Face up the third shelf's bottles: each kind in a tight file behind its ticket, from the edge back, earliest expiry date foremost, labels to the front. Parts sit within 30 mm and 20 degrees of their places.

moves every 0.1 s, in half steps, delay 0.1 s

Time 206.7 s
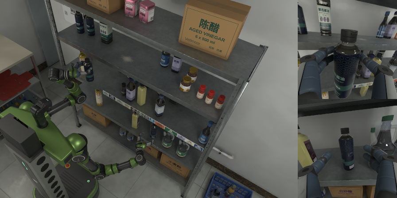C547 R530919531554500584584500446079t500451646i512547646m488547647e433940457 L408775579573500569569500427054t500534644i512463646m488463647e380853579

L446488392500550500500
L447486393500550500500
L448484395498550501500
L450482397498550501500
L450480397498550501500
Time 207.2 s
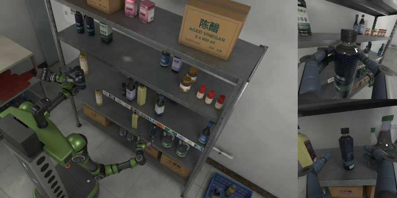C547 R530919532554500584584500446079t500451646i512547646m488547647e433940457 L397773555592499539539501408054t500534644i512463646m488463647e365844590

L451472396497550499500
L452462397497550499500
L455452401497548499500
L457448409500544500500
L464454426499536498500
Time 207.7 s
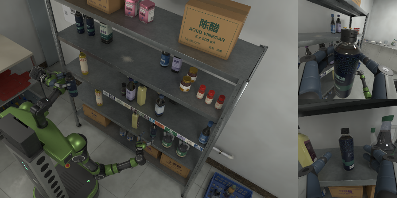C547 R529919532554500584584500446079t500451646i512547646m488547647e433940457 L387767532600500505505501400054t500534644i512463646m488463647e352834596

L475462447499526498500
L486476471497516499500
hold
hold
hold
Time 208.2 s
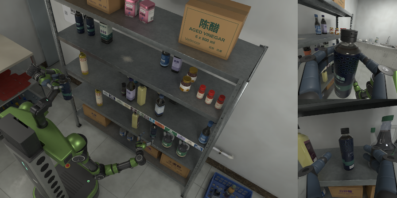C547 R529919532554500584584500446079t500451646i512547646m488547647e433940457 L383761521599500487487500401054t500534644i512463646m488463647e350828595

hold
hold
hold
L497500499
hold
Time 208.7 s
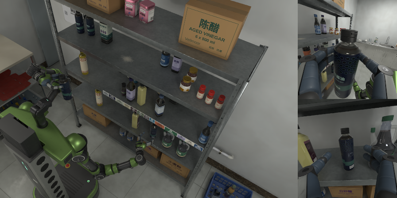C547 R529919532554500584584500446079t500451646i512547646m488547647e433940457 L383761521599500487487500401054t500534644i512463646m488463647e350828595

hold
L497498499
hold
hold
L494508509500496500500
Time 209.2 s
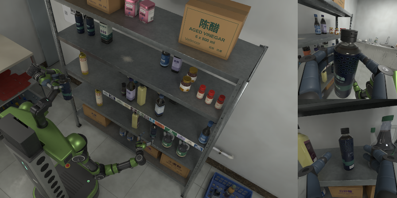C547 R529919532554500584584500446079t500451646i512547646m488547647e433940457 L383761521599500487487500401054t500534644i512463646m488463647e350828595

L489520524500492500500
L484542549502486499500
L476558570502480499500
L473574587500474500500
L471580595500470500500
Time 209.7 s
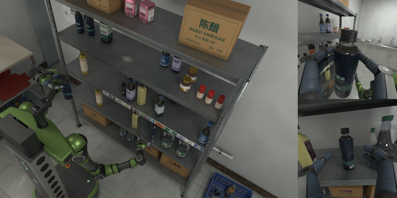C547 R530919531554500584584500446079t500451646i512547646m488547647e433940457 L381767528600500494494500400054t500534644i512463646m488463647e341835600

L472584597500470500500
L473582598500468500500
L474578603500468500500
L473572606501466502500
L474570607501466502500
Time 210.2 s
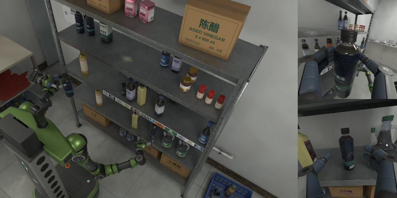C547 R529919532554500584584500446079t500451646i512547646m488547647e433940457 L376785550599499516516500401054t500534644i512463646m488463647e320858605

L475568609501464502500
L477568608500464500500
L478566610500464500500
L480568606500464500500
L485572605500464500500
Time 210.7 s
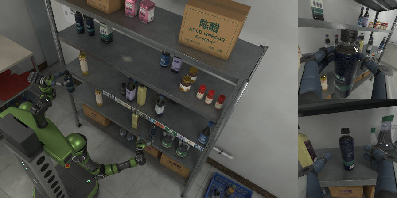C547 R529919532554500584584500446079t500451646i512547646m488547647e433940457 L370800575591499541541500409054t500534644i512463646m488463647e311880600

L495580599500464500500
L504588595498466501500
L513592589499466503500
L519594588499466503500
L521596587501466502500
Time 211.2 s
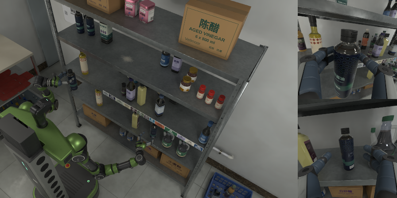C547 R529919532554500584584500446079t500451646i512547646m488547647e433940457 L369818597578500563563500422054t500534644i512463646m488463647e315903589

L521596587500466500500
L521598584500464500500
L520600578500464500500
L521606562500462500500
L523614547500460500500
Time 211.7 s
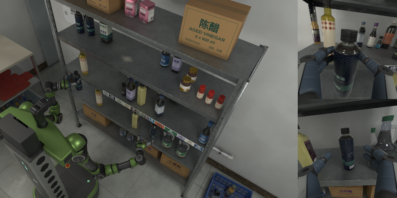C547 R529919532554500584584500446079t500451646i512547646m488547647e433940457 L374840617560500580580500440054t500534644i512463646m488463647e323924568

L524622530500458500500
L524626518502456499500
L523630509502454499500
L522630505502454499500
L519632500500458500500
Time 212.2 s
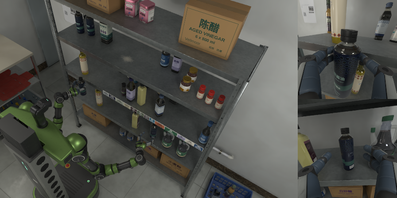C547 R529919532554500584584500446079t500451646i512547646m488547647e433940457 L378866625532500595595500468054t500534644i512463646m488463647e325940537

L517632496500460500500
L513632491500464500500
L511630488503466501500
L510624489503470501500
L507614496503474501500
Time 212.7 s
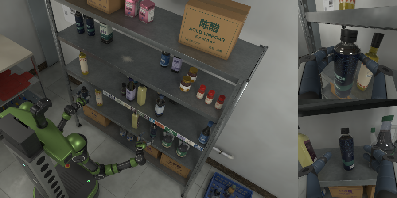C547 R529919532554500584584500446079t500451646i512547646m488547647e433940457 L381896625503501600600500497054t500534644i512463646m488463647e317944514

L503588515502480499500t500474493m500525493
L498560537500486500500
L493528559500492500500
L490508573
L489498581
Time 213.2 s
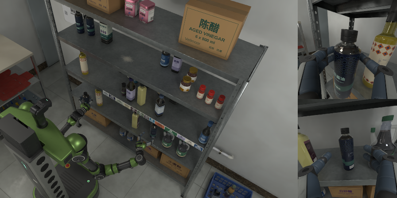C547 R530919532554500584584500446079t500451646i512547646m488547647e433940457 L381914631489500599599500511054t500534645i512464646m488464646e317944514

L487496583
L489496581
L489496579
L489494574
L488496570
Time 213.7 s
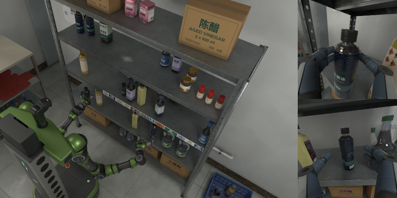C547 R529919532554500584584500446079t500451646i512547646m488547647e433940457 L379915647488500599599501512054t500534645i512464646m488464646e322943522

L490498561
L493504555
L493510545
L494518535
L495520522
